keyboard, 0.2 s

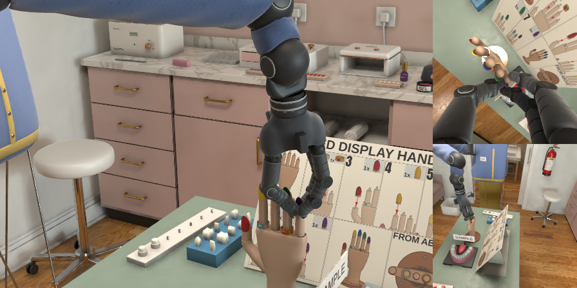R 127 486 1050, 11 99 10, 95 -13 28, 0, tips 0 -11 176, 15 16 179, -15 0 174. Camera 715, -1 33 94, 100 3 0

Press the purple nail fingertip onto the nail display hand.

> r4
